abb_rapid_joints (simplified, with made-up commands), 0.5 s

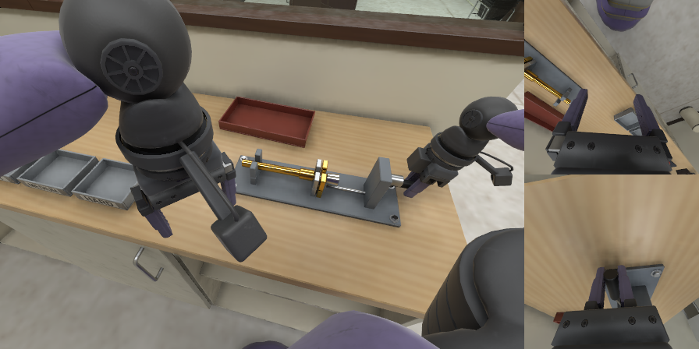R joints 80 108 -98 94 102 -62 -64, 209 -460 30, 11 12 -99, -71 71 1, 18. L joints 96 5 -71 105 96 -108 101, 273 -55 189, 0 0 -100, 0 100 0, 68. Torso joints 355. Camera 112 -46 422, 55 -33 -77, -51 -86 0
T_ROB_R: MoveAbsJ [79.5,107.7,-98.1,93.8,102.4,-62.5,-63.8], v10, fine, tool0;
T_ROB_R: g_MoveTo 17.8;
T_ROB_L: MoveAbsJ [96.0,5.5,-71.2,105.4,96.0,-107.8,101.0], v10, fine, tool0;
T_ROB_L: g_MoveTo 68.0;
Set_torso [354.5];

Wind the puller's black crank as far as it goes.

T_ROB_R: MoveAbsJ [76.3,123.2,-97.9,117.7,96.4,-58.7,-54.7], v200, fine, tool0;
T_ROB_R: g_MoveTo 10.3;
T_ROB_L: MoveAbsJ [96.0,5.6,-71.2,105.5,96.1,-107.8,101.0], v10, fine, tool0;
